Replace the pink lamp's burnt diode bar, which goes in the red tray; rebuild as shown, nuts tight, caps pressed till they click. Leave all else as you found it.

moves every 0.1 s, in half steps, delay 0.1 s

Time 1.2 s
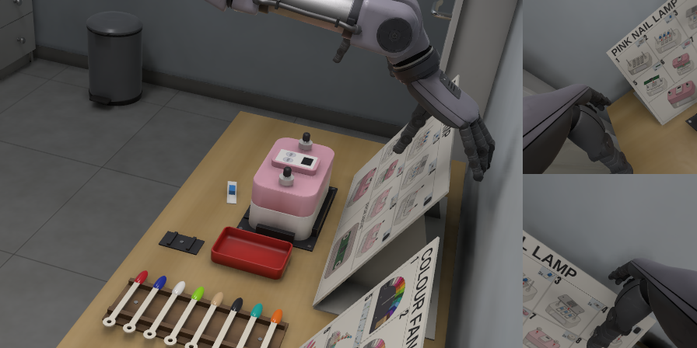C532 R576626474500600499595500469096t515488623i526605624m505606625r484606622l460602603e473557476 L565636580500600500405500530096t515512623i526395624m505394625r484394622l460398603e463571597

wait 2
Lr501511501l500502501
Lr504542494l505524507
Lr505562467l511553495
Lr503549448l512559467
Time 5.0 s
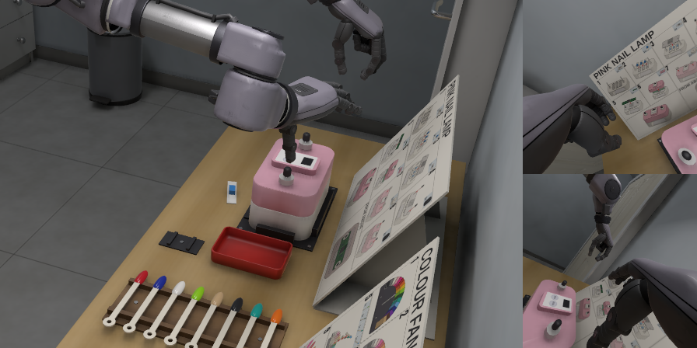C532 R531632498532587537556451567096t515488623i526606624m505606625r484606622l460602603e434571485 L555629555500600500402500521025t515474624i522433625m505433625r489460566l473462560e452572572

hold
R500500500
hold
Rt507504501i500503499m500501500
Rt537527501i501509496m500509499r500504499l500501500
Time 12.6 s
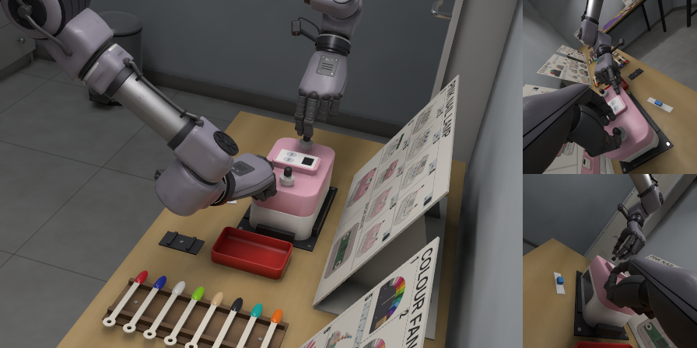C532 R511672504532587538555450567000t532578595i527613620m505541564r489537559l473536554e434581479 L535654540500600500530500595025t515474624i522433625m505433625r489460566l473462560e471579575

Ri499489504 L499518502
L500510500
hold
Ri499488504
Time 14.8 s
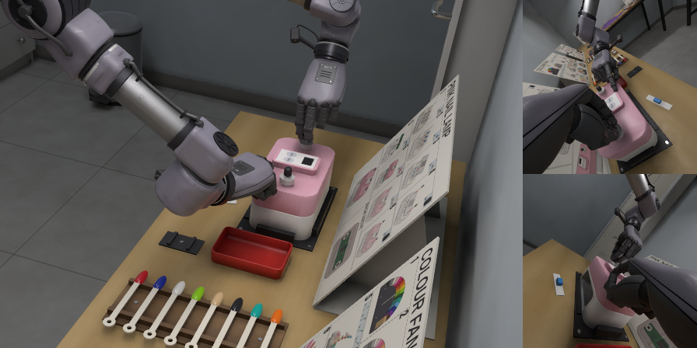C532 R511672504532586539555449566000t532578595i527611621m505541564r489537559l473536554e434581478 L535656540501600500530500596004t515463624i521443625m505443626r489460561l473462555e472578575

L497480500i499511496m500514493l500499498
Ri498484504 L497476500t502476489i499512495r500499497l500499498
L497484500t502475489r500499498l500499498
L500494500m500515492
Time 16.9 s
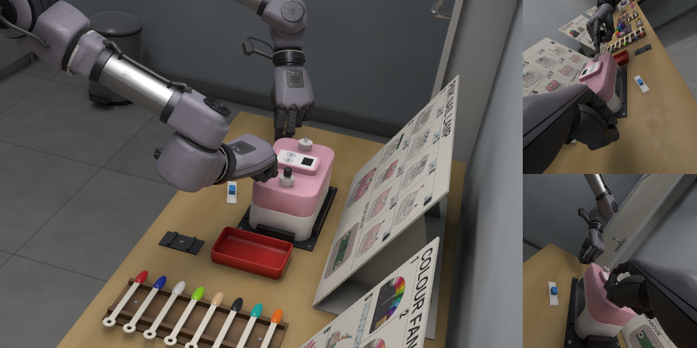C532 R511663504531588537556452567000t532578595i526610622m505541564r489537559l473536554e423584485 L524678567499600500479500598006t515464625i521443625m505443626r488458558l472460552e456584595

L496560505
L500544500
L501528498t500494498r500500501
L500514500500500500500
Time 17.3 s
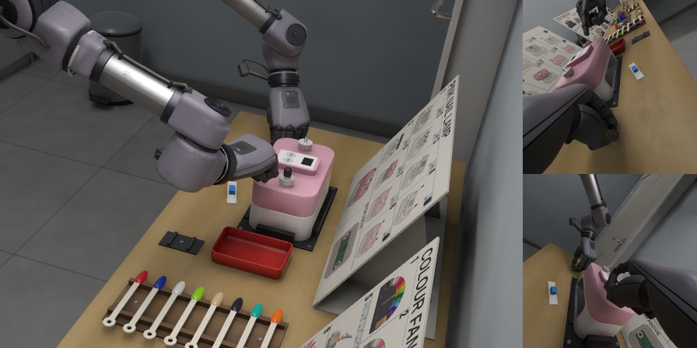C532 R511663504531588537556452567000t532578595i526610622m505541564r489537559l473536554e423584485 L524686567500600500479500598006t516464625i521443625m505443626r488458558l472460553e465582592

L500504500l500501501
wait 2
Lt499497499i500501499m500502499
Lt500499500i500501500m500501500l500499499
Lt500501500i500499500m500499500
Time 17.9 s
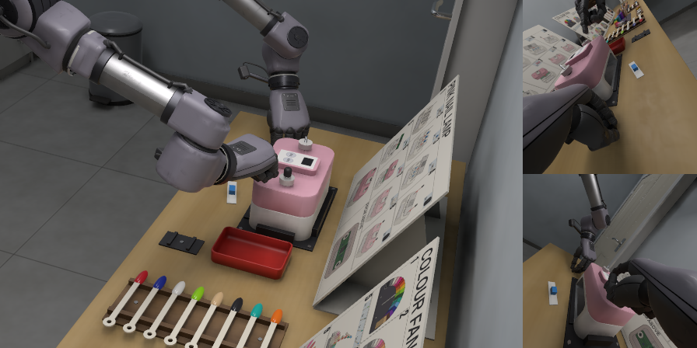C532 R511663504531588537556452567000t532578595i526610622m505541564r489537559l473536554e423584485 L525686567500600500478500598007t516465624i521442625m505443626r488458559l472461553e465582591

Li500499500
Lt500502500i500498500m500498500
Lm500498500
Lt499507500i501494500m500494500l500501501
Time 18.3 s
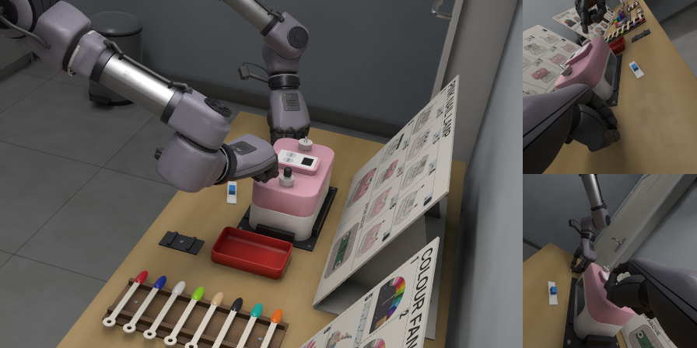C532 R511663504531588537556452567000t532578595i526610622m505541564r489537559l473536554e423584485 L525686567500600500478500598008t516465624i521441625m505441625r488458559l472460553e465581591

Lt499511500i501490500m500489500r500501503l500502503
Lt499513500i501489500m500489500r500501505l500501504
Lt499511500i501491500m500491500r500501505l500501505
Lt499508500i501494500r500501504
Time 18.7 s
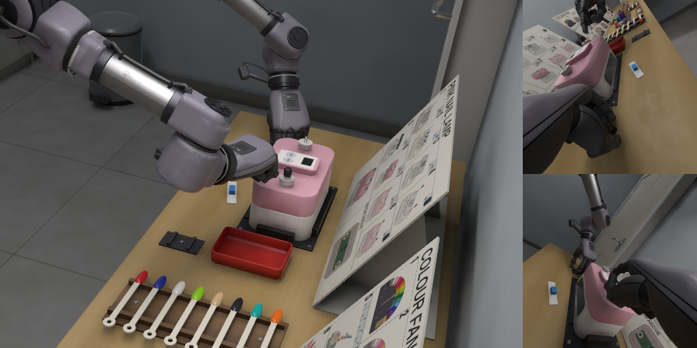C532 R511663504531588537556452567000t532578595i526610622m505541564r489537559l473536554e423584485 L524687567500600500478500598032t515477624i523430625m505429625r489459564l473462558e465581591

Lt500502501i500497500m500498500r500501503l500501503
Lt500498500l500500501
Lt501493500i500502500m500503500r500500499l500500499
L497498500r500500497l500500497
L497488498
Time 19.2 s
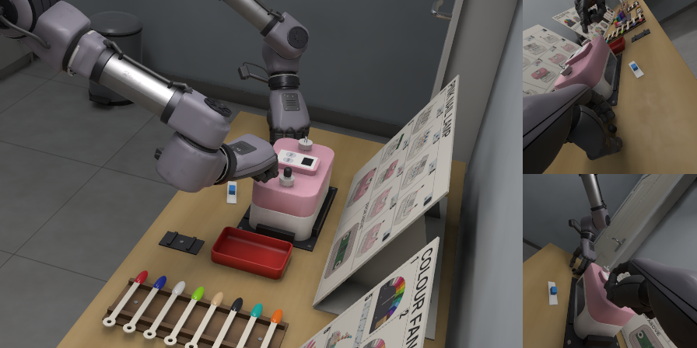C532 R511663504531588537556452567000t532578595i526610622m505541564r489537559l473536554e423584485 L524686567500600500478500598030t515475624i523429625m505430625r489460565l473462559e465582591

L498472499t500497499i500502500r500500497l500500498
L499452502t500498500i500502500m500501500r500500497l500500498
L500434503t499503501i500501501r500500503l500500503
L500418500t499502500i500499500
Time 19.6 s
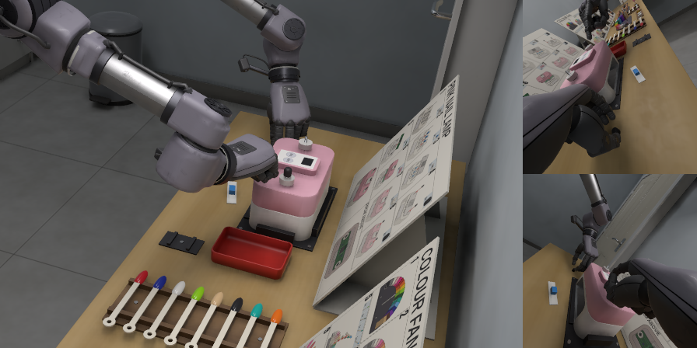C532 R510663504531588537556452567000t532578595i526610622m505541564r489537559l473536554e423584485 L524676567500600500479500598024t516471624i522432625m505432625r489460562l473463556e455584596

L500416500t500497500i500501500m500502500r500499502l500500501
L500422500t500501500i500501500m500501500r500500502l500500501
L500444500r500500501
L500462500
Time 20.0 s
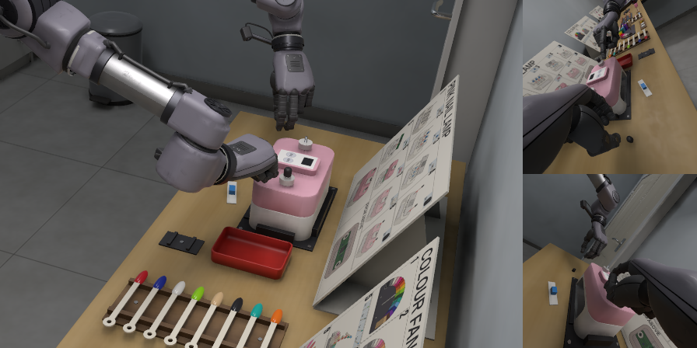C532 R510663504531588537556452567000t532578595i526610622m505541564r489537559l473536554e423584485 L524661567500600500478500598024t515472624i522432625m505433625r489460566l473463559e447584600

L500480500
L500492500
hold
hold
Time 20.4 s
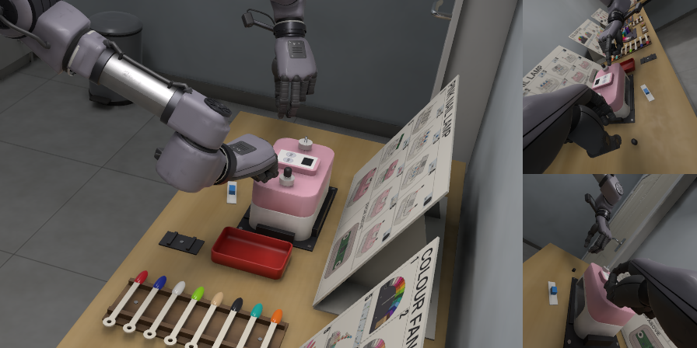C532 R510663504531588537556452567000t532578595i526610622m505541564r489537559l473536554e423584485 L524658567500600500478500598025t515473624i522433625m505433625r489460566l473463559e446584601

B500499500
B498491500
B495478500
B493468500
B493469500
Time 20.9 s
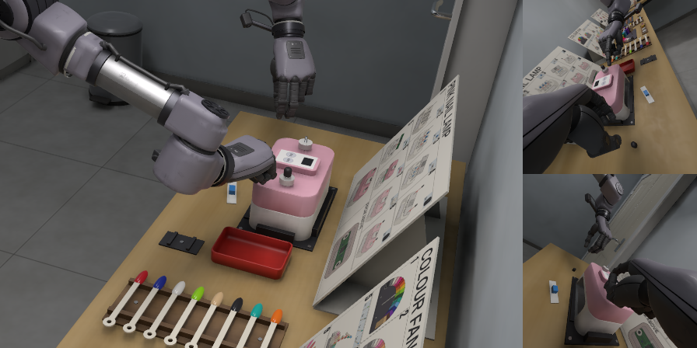C532 R506663497531588537556452567000t532578595i526610622m505541564r489537559l473536554e419584478 L520658560500600500479500598025t515473624i522433625m505433625r489460566l473463559e443584594

B495480500
hold
hold
hold
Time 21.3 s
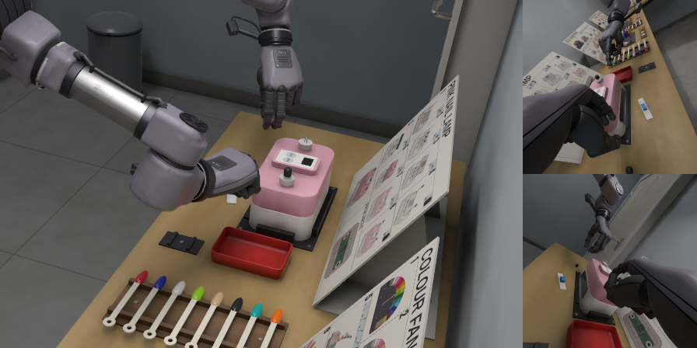C532 R503663492531587537556452567000t532578595i526610622m505541564r489537559l473536554e416584473 L517658555500600500479500598025t515473624i522433625m505433625r489460566l473463559e440584590

hold
hold
hold
R506506505 L500488497500502500500
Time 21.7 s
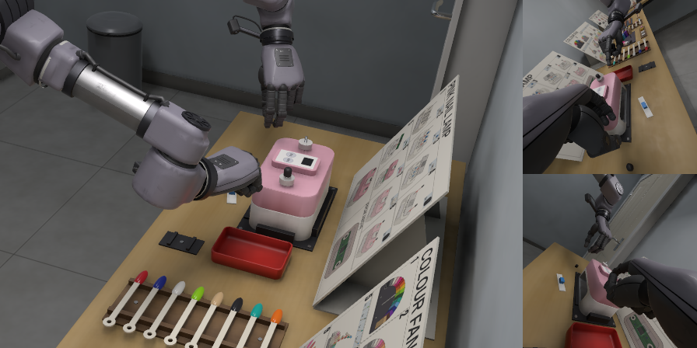C532 R504663493531588537556452567000t532578595i526610622m505541564r489537559l473536554e416584474 L517658556500600500479500598025t515473624i522433625m505433625r489460566l473463559e440584590

R513516507 L501476488500504500500
R520526510 L506468467500512500500
R522532511 L509470443500524500500
R515530506 L515474417500534500500
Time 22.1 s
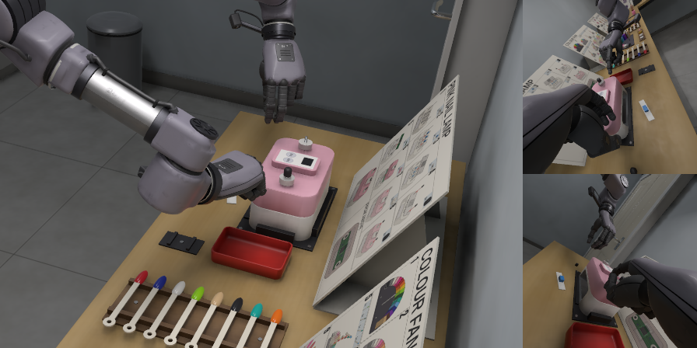C532 R507668495531587537556452567000t532578595i526610622m505541564r489537559l473536554e426581471 L518653551500600500485500599025t515473624i522433625m505433625r489460566l473463559e442585585

R504524501 L515478400500542500500
R500518497 L514478392500544500500
R500516497 L514478392499544502500
L515478397499544502500
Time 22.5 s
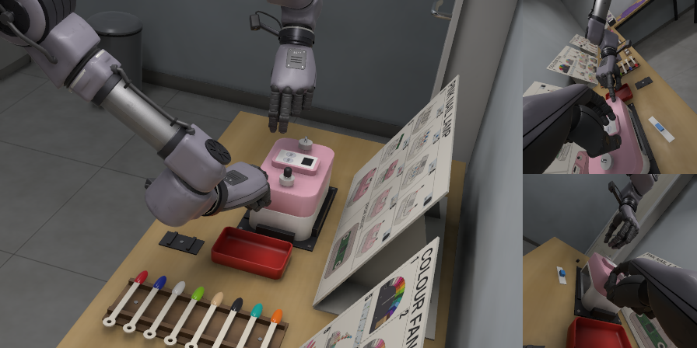C532 R508672495531587538556451567000t532578595i527615619m505541564r489537559l473536554e434578467 L521648526500600500520500598025t515473624i522433625m505433625r489460566l473463559e453582564

L516480403500542500500
L511496427502532501500
Ri499493503 L509510447500522500500
Ri499492503 L504520471500512500500
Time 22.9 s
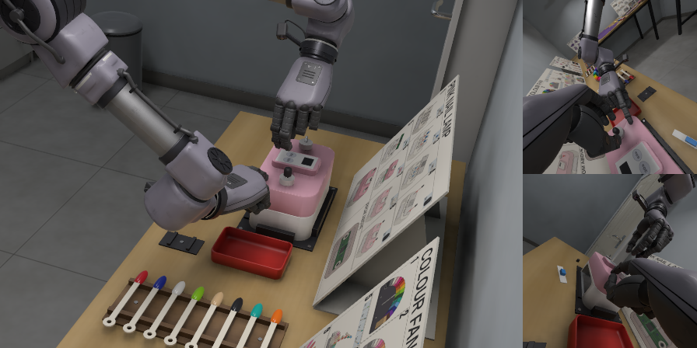C532 R508672495532587538555450567000t532578595i527616619m505541564r489537559l473536554e435577466 L524646509499600500545501590025t515473624i522433625m505433625r489460566l473463559e465575549

R499506502 L501526488
Ri499491503 L501520498
Ri499490504 L500512500
L499506502
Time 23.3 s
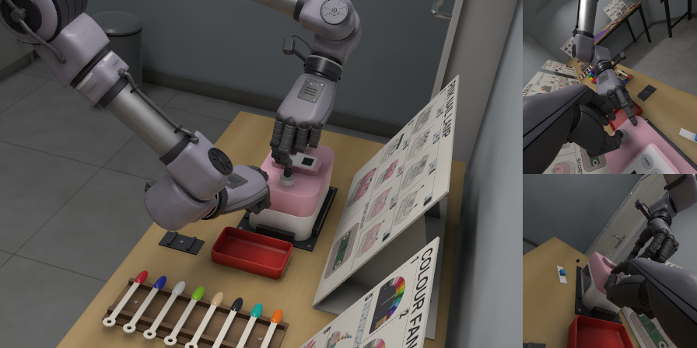C532 R508672495532587538555450567000t532578595i527615619m505541564r489537559l473536554e436577466 L524650507499600500546500589025t515473624i522433625m505433625r489460566l473463559e468573548

Ri499490504 L499504502
Ri499488504
Ri499487504
hold
hold
